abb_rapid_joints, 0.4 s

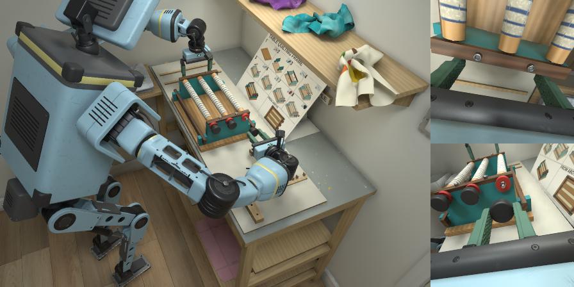R joints 60 74 -46 80 -14 68 -104, 508 -396 112, 33 93 -14, 94 -34 0, 34. L joints 124 8 -95 66 -85 88 -53, 594 26 126, 0 0 -100, -94 34 0, 110. Torso joints 370. Base. Camera -256 -940 992, 50 49 -71, 72 -69 3
T_ROB_R: MoveAbsJ [60.0,74.2,-45.8,79.7,-13.7,67.7,-104.2], vmax, fine, tool0;
T_ROB_R: g_MoveTo 34.1;
T_ROB_L: MoveAbsJ [124.0,8.0,-94.7,65.7,-84.6,88.0,-52.6], vmax, fine, tool0;
T_ROB_L: g_MoveTo 110.0;
Set_torso [369.6];
Set_base [0.0,0.0,0.0];

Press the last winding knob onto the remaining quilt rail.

T_ROB_R: MoveAbsJ [60.1,67.3,-44.2,79.1,-10.5,66.0,-106.3], vmax, fine, tool0;
T_ROB_R: g_MoveTo 1.4;
T_ROB_L: MoveAbsJ [123.9,8.0,-94.7,65.7,-84.5,88.0,-52.6], vmax, fine, tool0;
Set_base [0.1,-0.2,0.0];
